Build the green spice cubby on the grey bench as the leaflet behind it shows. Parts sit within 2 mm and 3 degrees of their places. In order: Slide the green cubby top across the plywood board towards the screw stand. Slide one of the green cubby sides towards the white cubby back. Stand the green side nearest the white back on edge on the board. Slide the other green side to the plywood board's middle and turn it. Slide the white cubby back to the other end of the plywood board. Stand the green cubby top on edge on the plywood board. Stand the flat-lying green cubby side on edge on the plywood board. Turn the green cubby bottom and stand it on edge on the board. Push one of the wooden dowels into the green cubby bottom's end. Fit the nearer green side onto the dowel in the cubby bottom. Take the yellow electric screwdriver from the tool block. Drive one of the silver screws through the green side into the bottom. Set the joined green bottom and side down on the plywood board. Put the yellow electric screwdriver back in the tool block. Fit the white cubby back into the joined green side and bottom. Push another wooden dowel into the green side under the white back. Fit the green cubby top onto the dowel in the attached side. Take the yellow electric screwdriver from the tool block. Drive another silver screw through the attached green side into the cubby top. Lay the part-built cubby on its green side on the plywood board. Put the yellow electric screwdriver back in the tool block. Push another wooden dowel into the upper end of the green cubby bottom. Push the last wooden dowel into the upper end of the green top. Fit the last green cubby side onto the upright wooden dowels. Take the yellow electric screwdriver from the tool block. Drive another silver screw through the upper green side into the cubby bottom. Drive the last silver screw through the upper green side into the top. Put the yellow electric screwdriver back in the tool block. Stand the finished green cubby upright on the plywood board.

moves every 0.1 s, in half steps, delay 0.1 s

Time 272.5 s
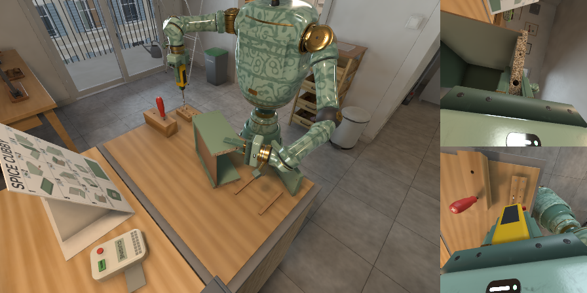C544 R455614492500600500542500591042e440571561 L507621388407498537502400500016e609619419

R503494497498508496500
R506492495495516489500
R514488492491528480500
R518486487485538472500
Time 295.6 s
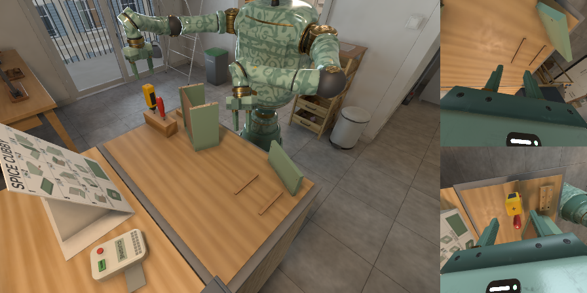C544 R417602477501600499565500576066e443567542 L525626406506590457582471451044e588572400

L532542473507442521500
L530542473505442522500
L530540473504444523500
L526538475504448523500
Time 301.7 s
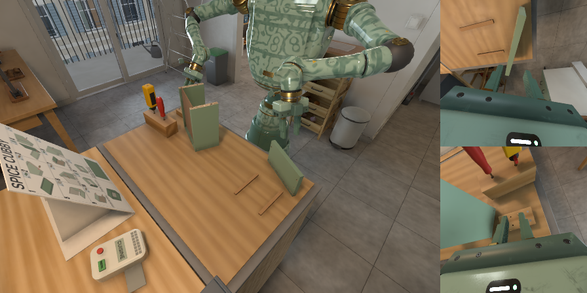C544 R455640503457577452432508573023e463566592 L565619393511595471594500534044e630555408

R519536527496476515500
R509516511
R502504504499496503500
hold
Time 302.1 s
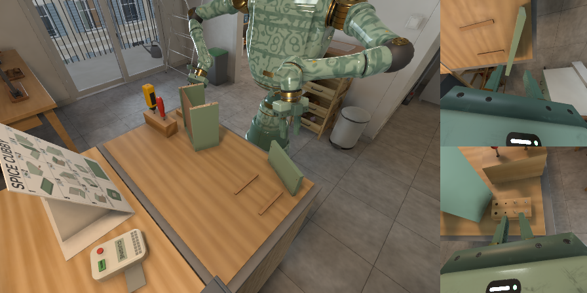C544 R460649509459571442419501558023e466567596 L565619393511595471594500534044e630555408

R500500500
R499500498 L500502500
R495504494 L500516500
R489510485 L498532501
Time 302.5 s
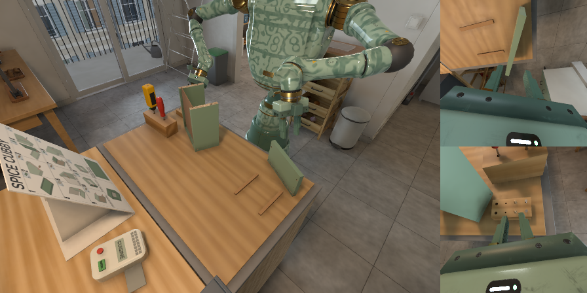C544 R460649509459571442418501558023e466567596 L565619393511595471594500534044e630555408

R482520475502500499500 L496550502
R475528469 L497558499
R478532470 L497544499500502500500
R484532479 L498522501
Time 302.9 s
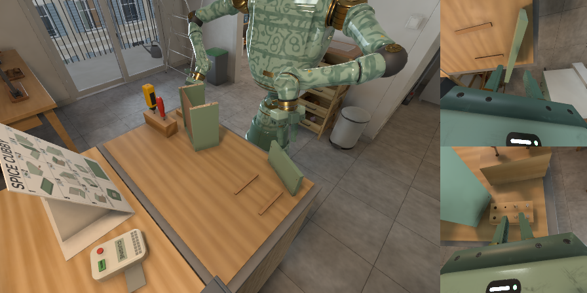C544 R456654504460571442418500558023e466572592 L564629393511595471594500534044e629560409

R491526489
R496518495
R500510500
hold
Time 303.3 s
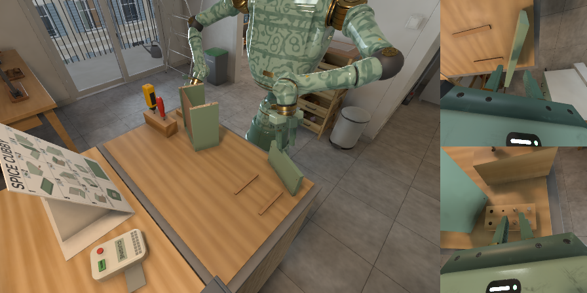C544 R453659501460571442418500558023e466576589 L564632393511595471594500534044e628561410

hold
R500500500500500500478
hold
hold
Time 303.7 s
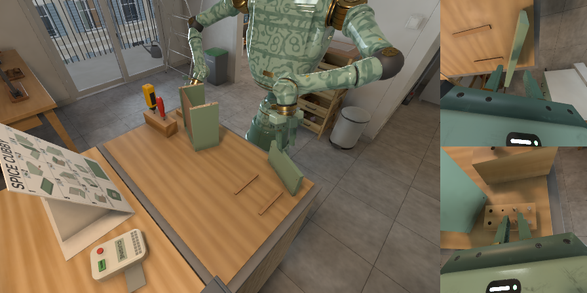C544 R453660501460571442418500558007e466576588 L564632393510595471594500534044e628561410

hold
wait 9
R500494500
R500488500
R500476500
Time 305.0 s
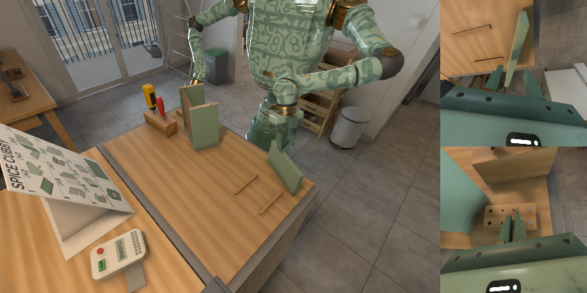C544 R453660501460571443418500558006e466576589 L564632393511595471594500534044e628561410

R500462500
R499440498
R498422495502500499500
R497404488503500497500
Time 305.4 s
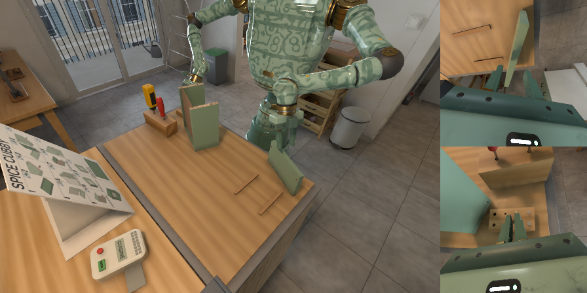C544 R453652501460571442418500558006e465572591 L564632393511595471594500534044e628561410

R501396482505498496500
R505394476506498495500
R509392465506498495500
R517398455505500496500
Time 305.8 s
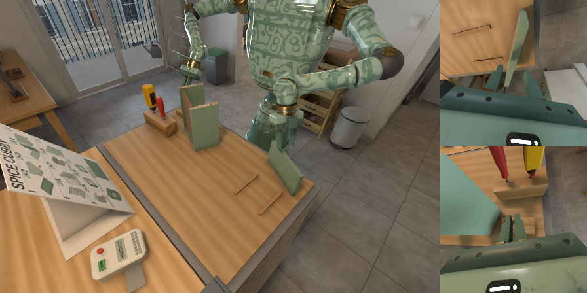C544 R453631497462574445418501557006e462561593 L564632393511595471594500534044e628561410

R525406443503500497500
R533416432504498498500e478504431
R541428425504498498500
R548440417
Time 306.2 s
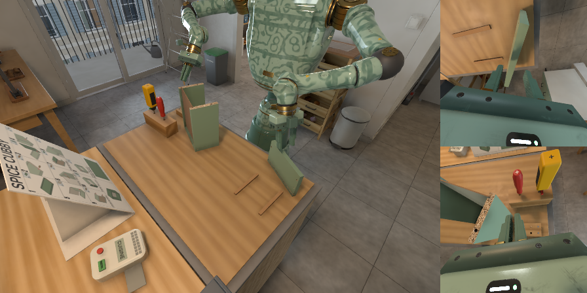C544 R458611486464577447418501557006e458560584 L564632393511595471594500534044e628561410

R555454414
R563468410
R569478410496500502500
R572490413495502504500
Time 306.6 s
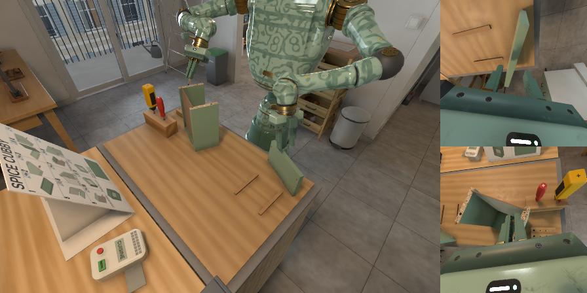C544 R469601468465577447417501556006e456564560 L564632393511595471594500534044e628561410

R577498417495502504500
R585504420494500505500
R585510426492500506500
R576512444492500506500
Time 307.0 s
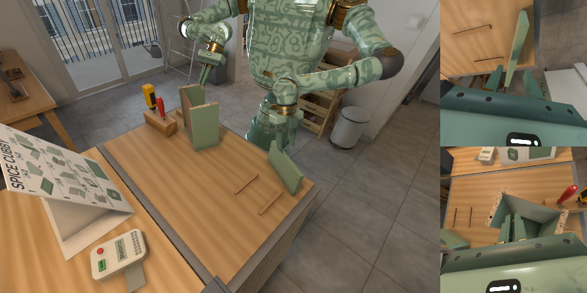C544 R485600449462575445418501557006e462568535 L564632393511595471594500534044e628561410

R563510459494502505500
R538506478
R516502493498500501500
hold
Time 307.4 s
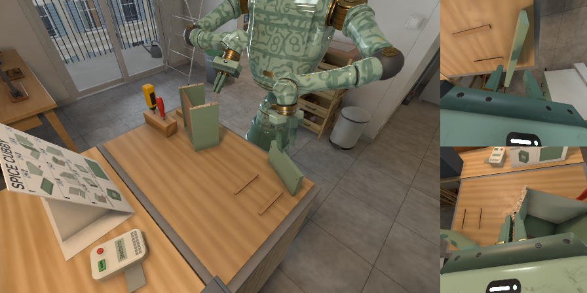C544 R498602440459571443419500558006e470572522 L564632393510595471594500534044e628561410

R501500502
hold
hold
R497500497
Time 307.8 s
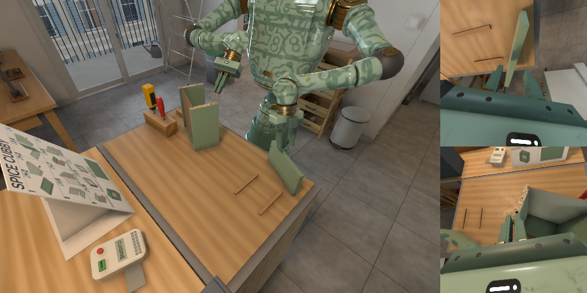C544 R499602440459571442418500558006e471573521 L564632393510595471594500534044e628561410

R492500493
R485502487
R482504484
R480504480
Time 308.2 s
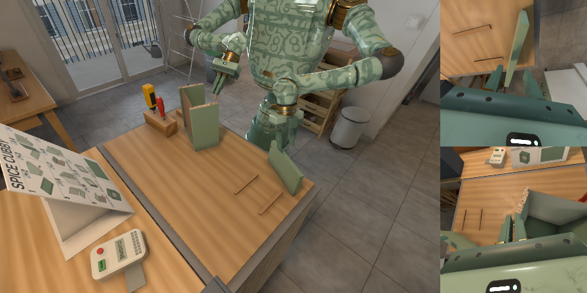C544 R497603437459571443418500558006e471572521 L564632393510595471594500534044e628561410

R481504482
R485506487501498497500
R492508493
R497508497500500500500
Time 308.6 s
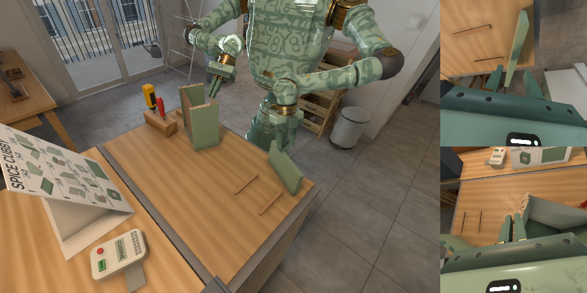C544 R493604434460572443418501557006e470572521 L564632393510595471594500534044e628561410

R500510500
R500510500
R501510502
R501510502
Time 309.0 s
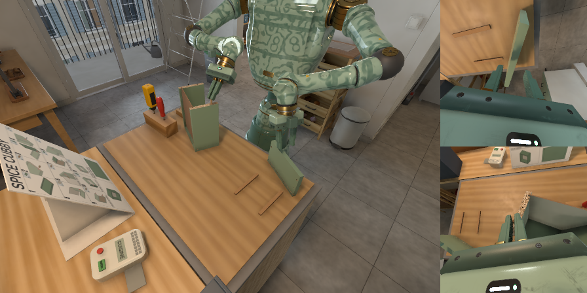C544 R493606434460571443418500558006e471572521 L564632393510595471594500534044e628561410

R500510500
R500508500
hold
hold
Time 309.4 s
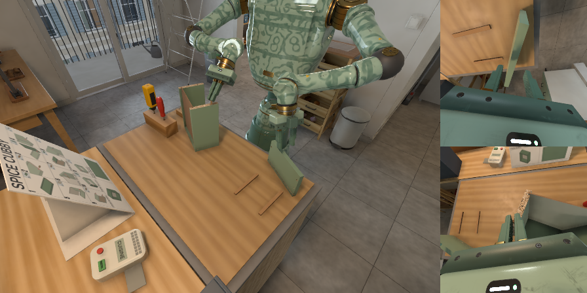C544 R493608434460571442418500558006e471573522 L564632393510595471594500534044e628561410

R500508500
R500510500
R500516500
R500522500
R500526500
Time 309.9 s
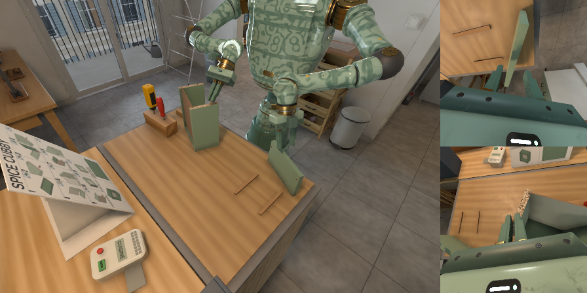C544 R493609434460571442418500558006e471574522 L564632393510595471594500534044e628561410

R501528502
R500526500
R500522500
hold
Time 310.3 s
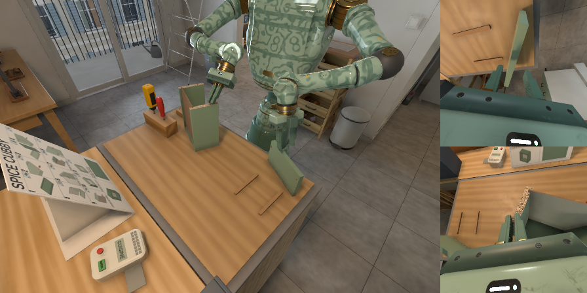C544 R493611434459570441418501558006e471575523 L564631393510595471594500534044e628561410

hold
R500524500
R500526500
R500528500
R500530500
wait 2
R500524500
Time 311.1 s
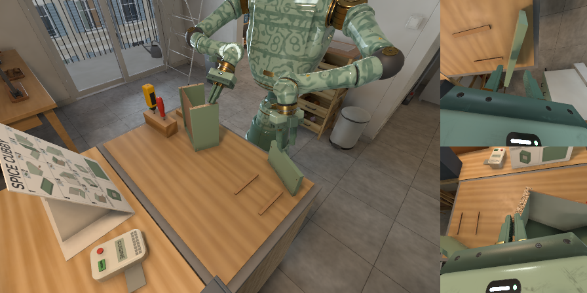C544 R493611434459569441418501558006e471575523 L564631394510595471594500534044e628561410

R500518500506500495516
R500508500
R500500500 L499500498
R499484498
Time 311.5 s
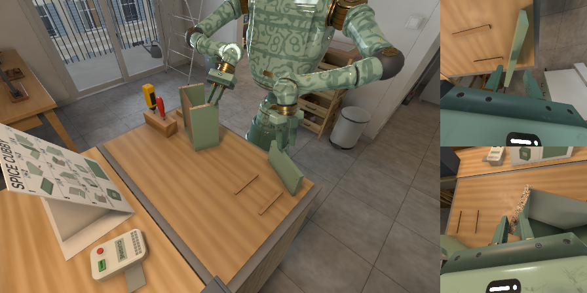C544 R493612434460571443418500558023e471575522 L564632393510595471594500534044e628561410

R501478502
R497468508
R487454515503500501500
R470446531506500499500
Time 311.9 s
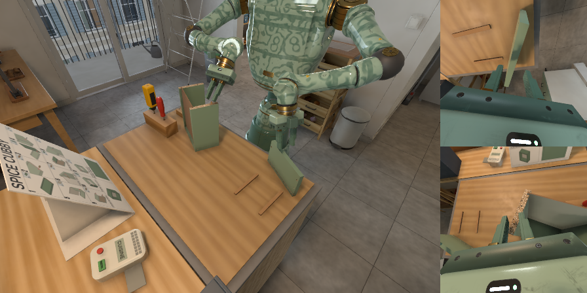C544 R492606434460572443418501558022e470573522 L564632393510595471594500534044e628561410

R453444552507500497500
R442450570509500496500
R436458582511498495500
R437470590511498495500
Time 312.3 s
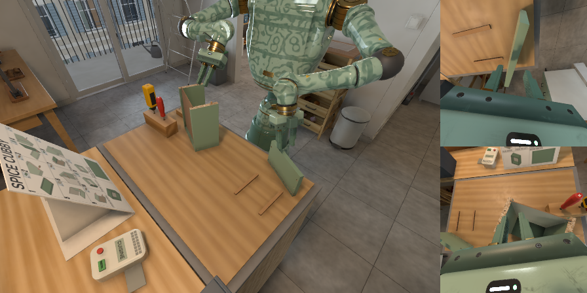C544 R482595446462576447418499557022e463566531 L564632393510595471594500534044e628561410

R441482597509498496500
R446498599505496498500
R449516602504496498500
R453536600504496498500
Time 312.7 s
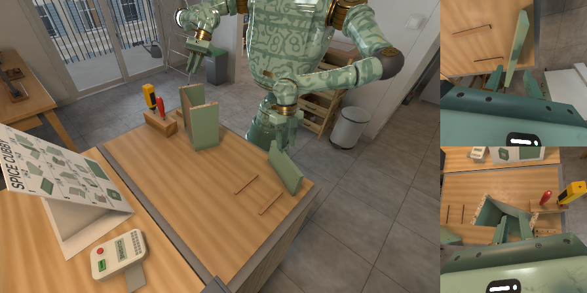C544 R470592466465579449416498555022e455560553 L564632393510595471594500534044e628561410

R459550593502494499500
R464566586498494501500
R469576578496494502500
R473586567496494502500
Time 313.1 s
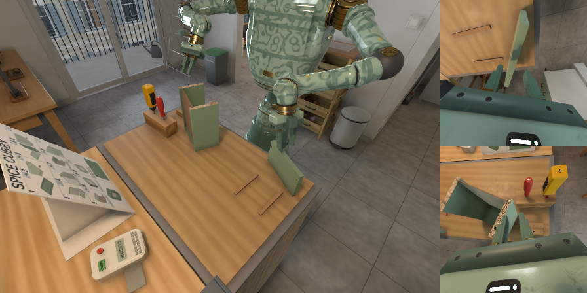C544 R462604485467579448414498552022e457559579 L564632393510595471594500534044e628561410

R473592558494494501500
R476600550492494501500
R478602545492492501500
R482604537492492501500
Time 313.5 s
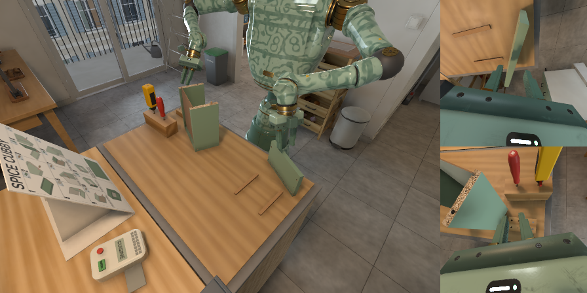C544 R457624497469576443412500548022e462557594 L564632393510595471594500534044e628561410

R482604532491494504500
R487592524493494503500
R489576518495496502500
R494548511496498502500
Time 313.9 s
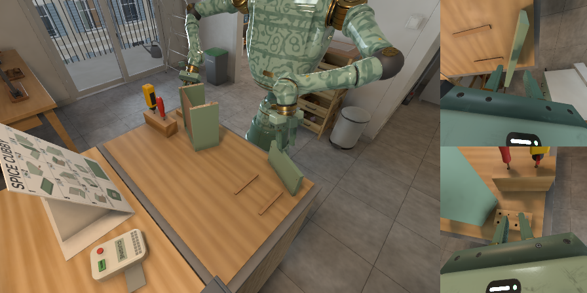C544 R453645503470572437410500543022e464562596 L564632393510595471594500534044e628561410

R498524505
R498506501498500501500
R500500500
hold
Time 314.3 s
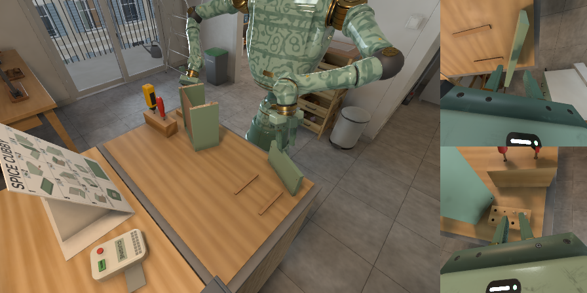C544 R452650504470571436410500543022e465566596 L564632393510595471594500534044e628561410

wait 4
R499500498
hold
hold
hold
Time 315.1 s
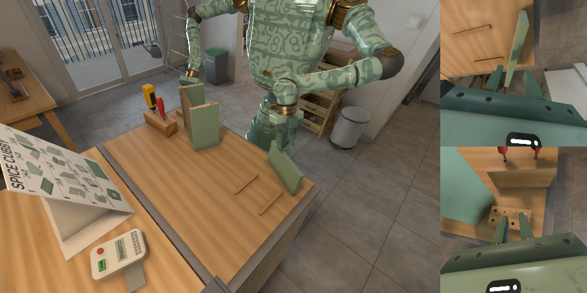C544 R452650504470571436410500543022e465566595 L564632393510595471594500534044e628561410

R498504495 L503512497
R493510485 L503526492
R490520472 L503548483501500502500
R486530465502500499500 L505564478
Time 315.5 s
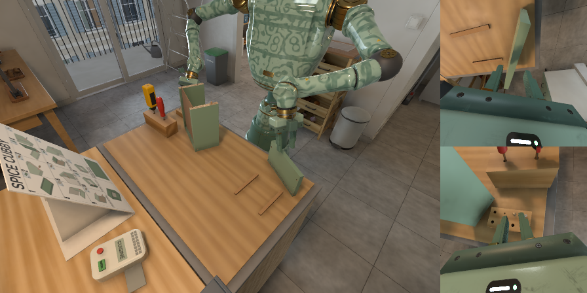C544 R451651502470571436410501543022e465568594 L564635392510595471594500534044e628563410

R488534468 L507570477
R490530478 L506564480
R496522491 L505548487
R499516498 L505536491
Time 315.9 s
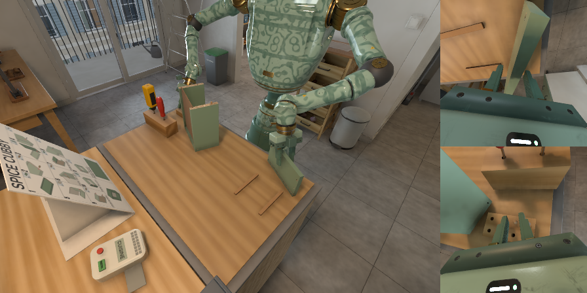C544 R448658496471571436410501543022e465574588 L565650387510595471594500534044e627569412

L504522494
R502502499 L502512495
hold
hold
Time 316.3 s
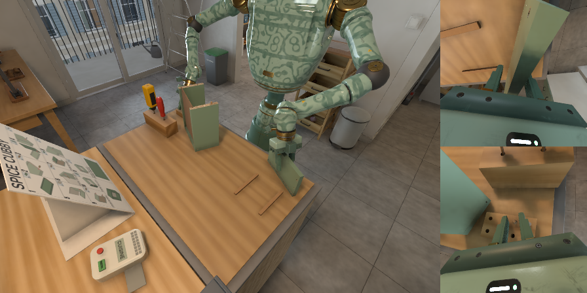C544 R448660496470571437410501543022e465575587 L566654386510595471594501534044e626572413

hold
R501500502500500500478 L501498502500500500460
L501498502500500500460
L500500500500500500460
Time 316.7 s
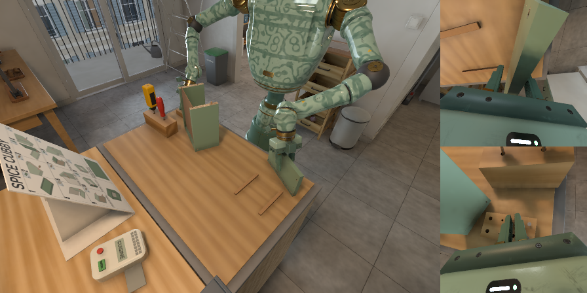C544 R448660496470571437410501543007e465576587 L566654386510595471594501534027e626572413

R500498500 L500500500500500500485
hold
hold
hold
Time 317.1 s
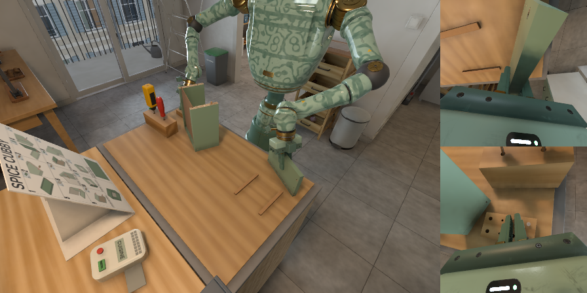C544 R448660496470571437410501543006e465575587 L566654386510595471594501534016e626572413

hold
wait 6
R500496500 L500492500
R501490502 L500480500500502500500
R501476502 L496464500496508500500
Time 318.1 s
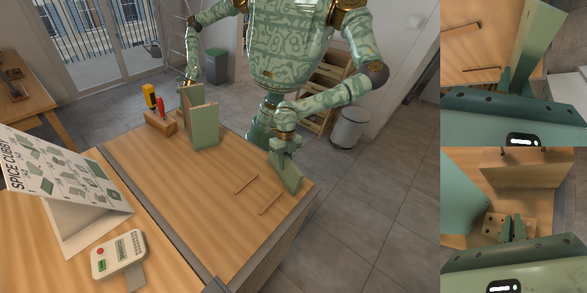C544 R448659496470571437410501543006e465575587 L566654386510595471594501534016e626572413

R503464501500498500500 L489456500490516498500
R507446497500494500500 L478452501481530497500
R516428493500490500500 L470452501474544496500
R533414485500482500500 L464454503470550496500
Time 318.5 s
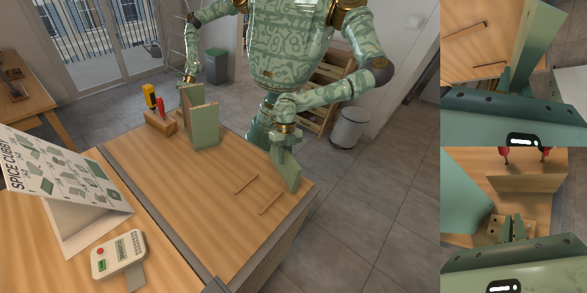C544 R449652496471571436409500541006e464570589 L563645386507593463598502521016e627569412

R545404478499474498500 L461456506467552495500e500488496
R552402474499470498500 L458456510468552497500e500488496
R557400475499466498500 L454454510466552498500e501490497
R561400475500466500500 L453454512464552499500e501494497
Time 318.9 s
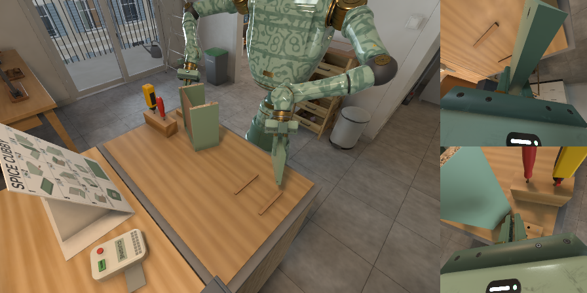C544 R457633491482571432403501526006e461559592 L555636387491581443599499484016e628567411

R559400476500466500500 L453454517465550500500e501492497
R556404477500468500500 L453454521465550500500
R550412480499472498500 L449452523463550501500
R539436485499478498500 L449454527461550502500
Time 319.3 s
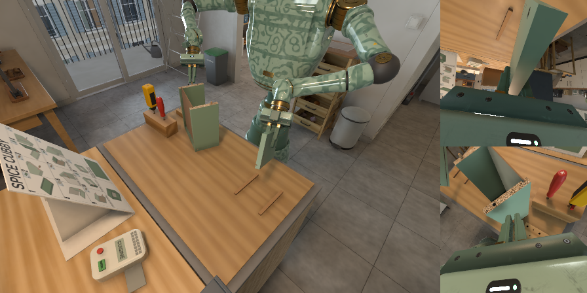C544 R469612486499571430400501503006e460552593 L545627390468565431586490450016e628565411

R522462490500486500500 L449452532461548502500
R511482495 L448452536462548504500e494486496
L446454540460548505500e489484496
L445454544459546505500e488488497
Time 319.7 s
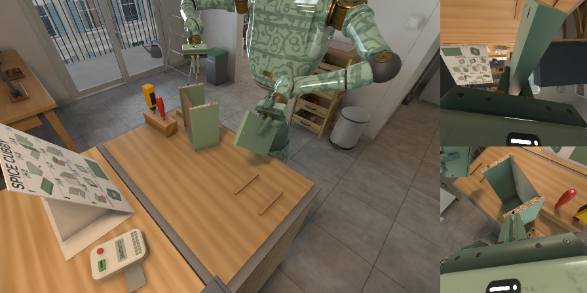C544 R475603484507571430400501491006e460550592 L534617397441544432564473428016e628563410

L447454548459546505500e483488497
L447456552457544506500e479488496
L446458555457544506500e472488497
L446460560458542508500e467490500
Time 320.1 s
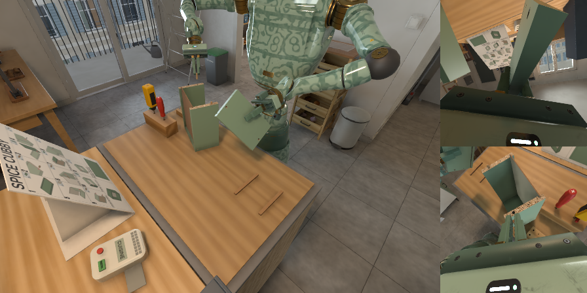C544 R475603484507571430400501491006e460550592 L523608407419522446539452422016e624561409

L448464561458538508500e465492500
L459470549466528507500e465488500
L472480535476520504500
L487488519486510502500
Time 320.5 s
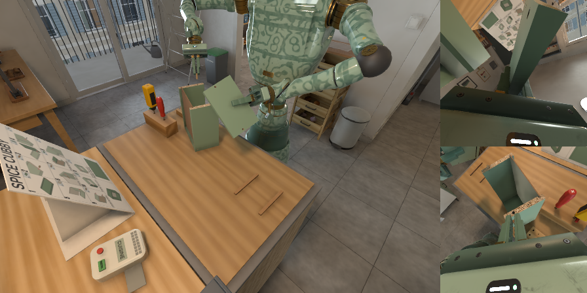C544 R475603484507571430400501492006e460550592 L512601419406504466522431431016e617559409

L496496506
hold
hold
hold
R500500496
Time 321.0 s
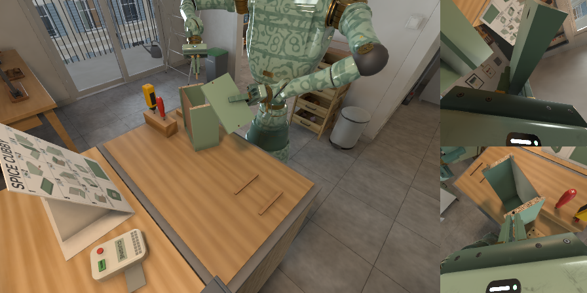C544 R475603484507571430400501491006e460550592 L510600421405502470520427434016e615558410

R502500490
R505500482
R505500476
R505500472
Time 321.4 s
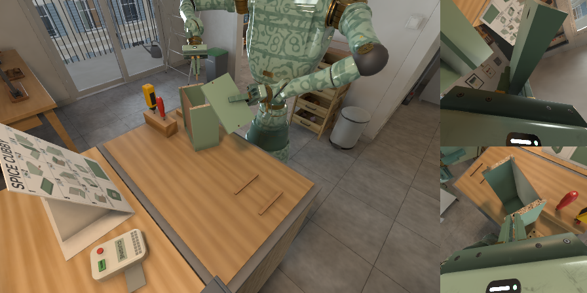C544 R476603481507571430400501491006e459551590 L510600421405502470520427434016e615558410

R506502473
R504504480
R502506490
R500508496
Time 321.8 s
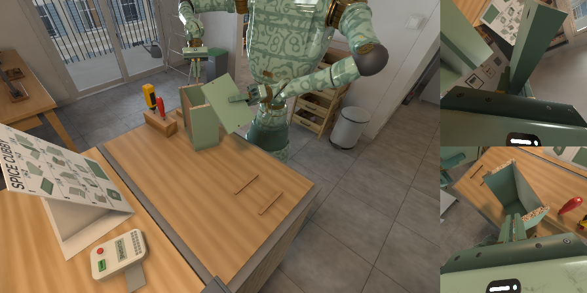C544 R476604476507571430400501491006e457553584 L510600421405502470520427434016e615558410

R502510499
R503510501
R501510502
R501508502
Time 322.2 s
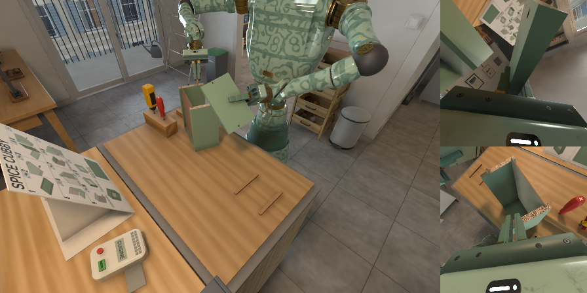C544 R476606476507571430400501492006e457554583 L510600421405502470520427434016e615558410

R500508500
R500510500503500501500
hold
hold
